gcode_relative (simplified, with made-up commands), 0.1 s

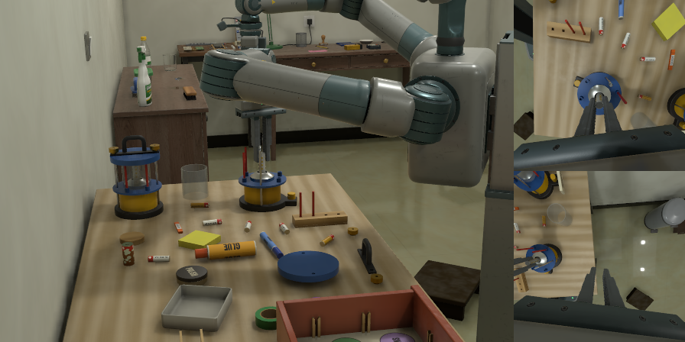R 659 -221 269, 0 0 -100, 30 -95 0, 17. L 536 13 136, 0 0 -100, 69 73 0, 16. Base. Camera -194 1785 688, 37 -88 -30, -92 -38 -3

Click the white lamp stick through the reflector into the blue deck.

T2 G91 G1 X0.3 Y0.0 Z-2.7 A0.0 B0.0 C0.0 S0.0
